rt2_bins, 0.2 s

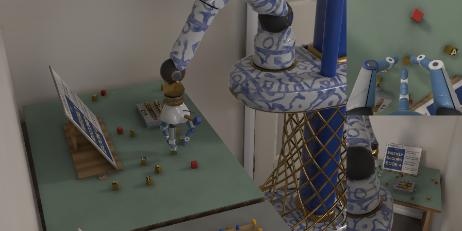R 475 163 38, 0 0 -100, 100 -2 0, 30, tips 0 -23 147, 20 11 146, -20 11 147. Base. Camera 915 1582 990, -25 -83 -50, -95 32 -5

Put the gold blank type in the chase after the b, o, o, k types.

0 127 127 119 130 128 133 207 128 130 128 126 127 128 130 127 128 128 128 128
